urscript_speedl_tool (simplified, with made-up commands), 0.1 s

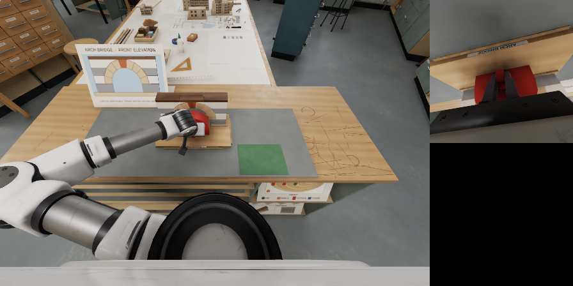R -94 563 444, 0 87 50, -100 0 0, 16. Base. Head 0 55. Camera 630, 0 82 57, 100 0 0

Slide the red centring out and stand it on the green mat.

speedl(in_tool([0.028, -0.133, -0.080, 0.00, 0.00, 0.00]), a=5)
rq_move(237)
set_base([0.000, 0.000, 0.00])
set_head([0.00, 0.00])
